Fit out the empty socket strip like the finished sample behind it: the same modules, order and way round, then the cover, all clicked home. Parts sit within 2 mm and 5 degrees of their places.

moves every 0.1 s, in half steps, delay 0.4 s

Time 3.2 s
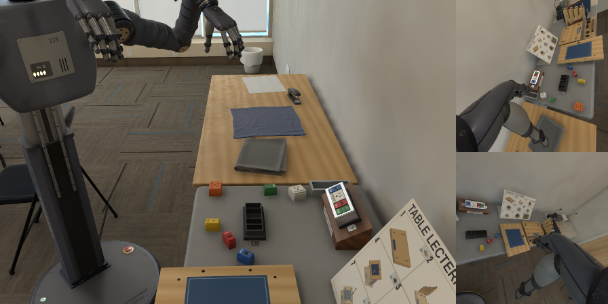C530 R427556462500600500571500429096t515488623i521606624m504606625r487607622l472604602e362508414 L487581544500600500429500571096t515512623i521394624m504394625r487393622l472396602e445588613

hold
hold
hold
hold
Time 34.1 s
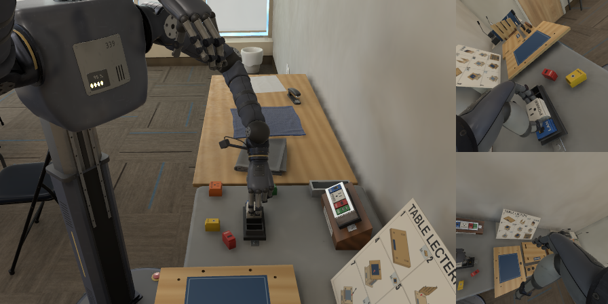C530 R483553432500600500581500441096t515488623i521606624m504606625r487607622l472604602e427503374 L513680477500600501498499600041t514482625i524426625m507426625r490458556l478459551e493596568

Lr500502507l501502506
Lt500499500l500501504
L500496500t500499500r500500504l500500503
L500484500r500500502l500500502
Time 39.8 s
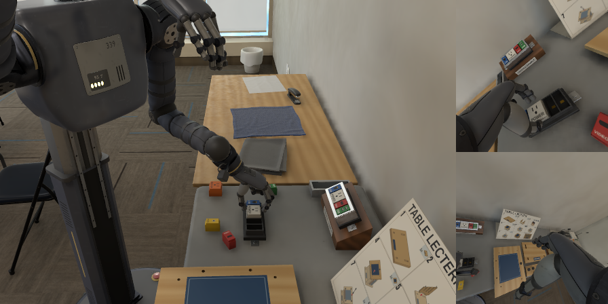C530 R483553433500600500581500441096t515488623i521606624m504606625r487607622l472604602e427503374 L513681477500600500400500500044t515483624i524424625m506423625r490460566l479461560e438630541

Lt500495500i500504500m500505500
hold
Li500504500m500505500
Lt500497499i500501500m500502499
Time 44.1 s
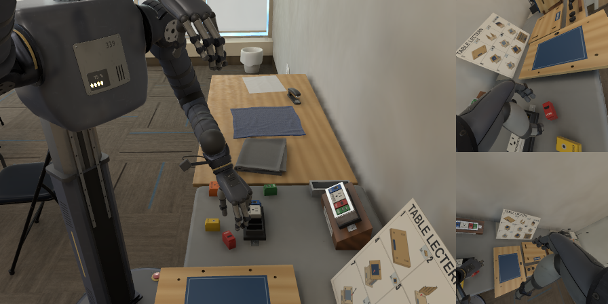C530 R483553432500600500581500441096t515488623i521606624m504606625r487607622l472604602e427503374 L496675455501600500442500582056t515489624i524418625m506418626r490460566l479461560e462624553

L500502500500500500500
hold
hold
hold
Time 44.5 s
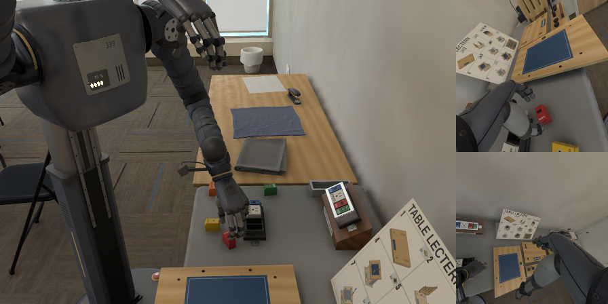C530 R483553432500600500581500441096t515488623i521606624m504606625r487607622l472604602e427503374 L494679452500600500451500587056t515489624i524418625m506418626r490460566l479461560e465624552

hold
hold
L500500502
hold
L500500502
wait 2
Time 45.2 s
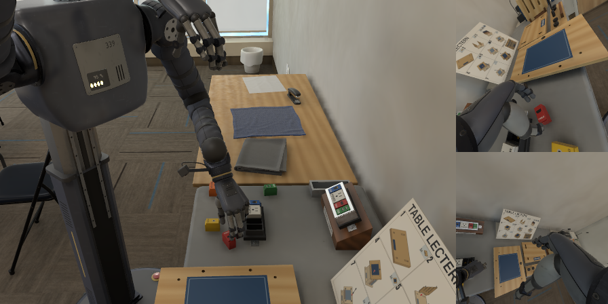C530 R483553432500600500581500441096t515488623i521606624m504606625r487607622l472604602e427503374 L494680452500600500451500587056t515489624i524418625m506418626r490460566l479461560e465624552

L500516500
L500534502
L498538502
L500532502t500495500i500504500m500504500
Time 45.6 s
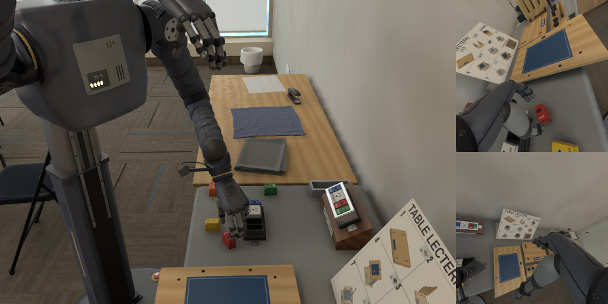C530 R483553432500600500581500441096t515488623i521606624m504606625r487607622l472604602e427503374 L494680453500600500451501587056t515489624i524418625m506418626r490460566l479461560e465624552

L500520500t500488500i500512500m500512500
Lt500488500i500512500m500512500
Lt500489500i500510500m500508500
Lt501490498i499503499m500503498l500500499
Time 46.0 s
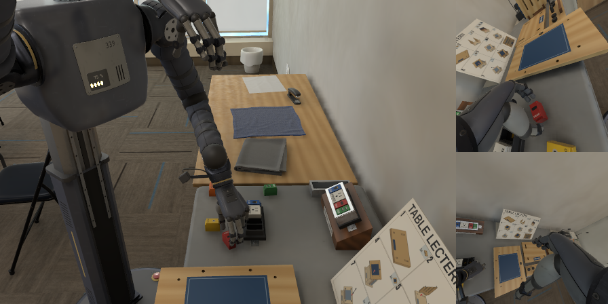C530 R483553432500600500581500441096t515488623i521606624m504606625r487607622l472604602e427503374 L494686453500600500451500587056t515489624i524418625m506418626r490460566l479461560e464624552

Lt502473492i498509497m500510495r500500497l501500497
Lt504459485i498517495m500517493
Li498520495m500519493
L500496500t504460485i498523494m499522492r500500497l501500497
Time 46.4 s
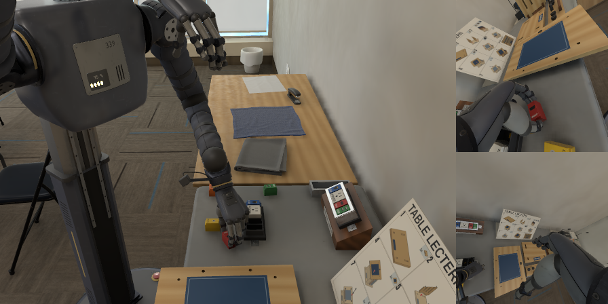C530 R483553432500600500581500441096t515488623i521606624m504606625r487607622l472604602e427503374 L494688453500600500451500587041t515483625i524427626m506427626r490460566l479461560e464625551

L500482500
L500464500r500500497
L500452502502498500500t504459484r499500497l500500498
L500448502502494500500
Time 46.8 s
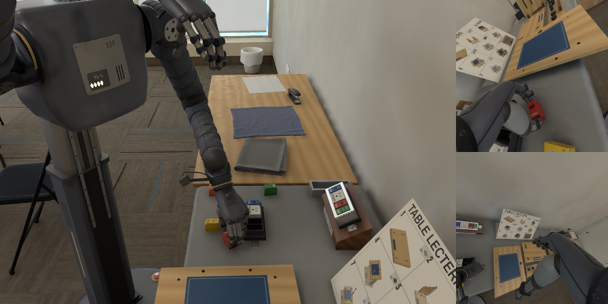C530 R483553432500600500581500441096t515488623i521606624m504606625r487607622l472604602e427503374 L494688453500600500451500587038t515479624i524426625m507426625r491460563l479461557e464625551

L507450507500480500500e490502503
L516454514500464500500r500499498l500499498
L527470523500448500500
L538486529500434500500
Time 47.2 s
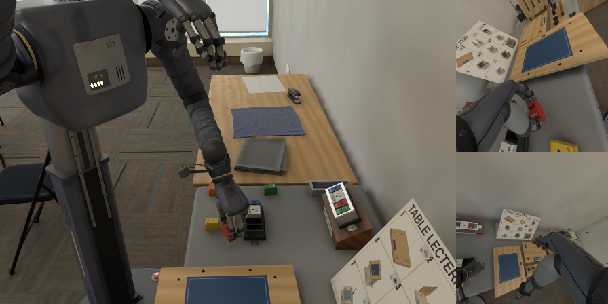C530 R483553432500600500581500441096t515488623i521606624m504606625r487607622l472604602e427503374 L494680453500600500450500587038t515480624i524427625m506426625r490460559l479461554e465624552

L543496535500428500500
L543498535500428500500r500499499l500499499
L543500535502430500500
L541502533502434500500e476516451
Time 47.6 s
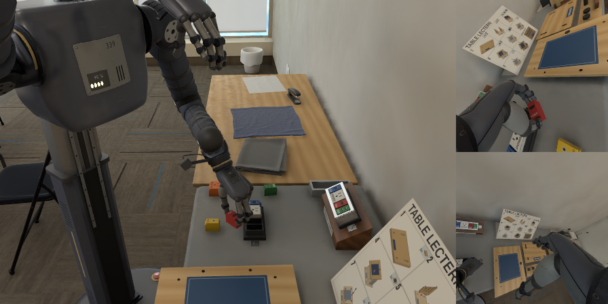C530 R483553433500600500581500441096t515488623i521606624m504606625r487607622l472604602e427503374 L499672457500600500426500567038t515480624i524427625m506426625r490459557l479460552e458626551

L534514528502450498500m500521493r499498499l500499500e505508475
L527526521502470498500e509504489
L516526512500486500500e503502492
L504520503e499500496
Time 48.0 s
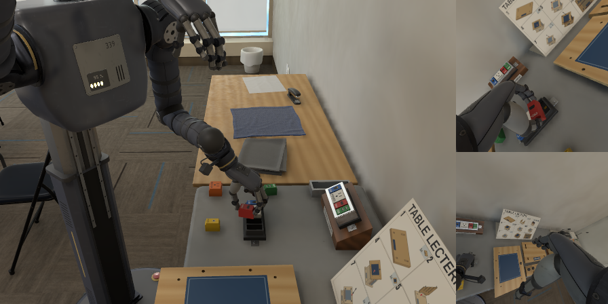C530 R483553432500600500581500441096t515488623i521606624m504606625r487607622l472604602e427503374 L508671465500600499402500520038t515480624i524427625m506426625r490458556l478459551e444631541

L500512498e500500498
Le500500498
hold
hold
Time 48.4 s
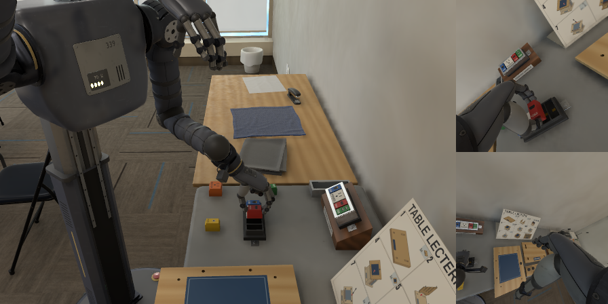C530 R483553433500600500581500441096t515488623i521606624m504606625r487607622l472604602e427503374 L513676469500600500400500500038t515480624i524427625m507426625r490457556l478458551e445632537

hold
L498506500500496500500
L496512499500494500500
L498516498
L500516500
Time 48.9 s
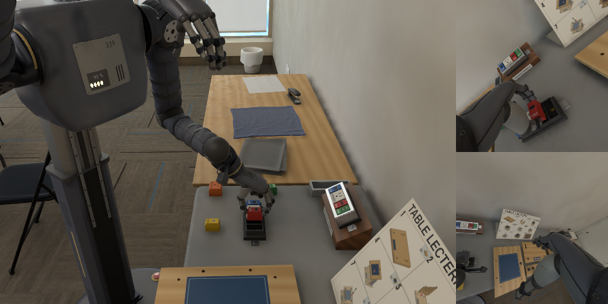C530 R483553432500600500581500441096t515488623i521606624m504606625r487607622l472604602e427503374 L513677468500600500400500500038t515480624i524427625m507426625r489457556l478458551e444632537

L500518502
L500520502
L500520500
L500524500
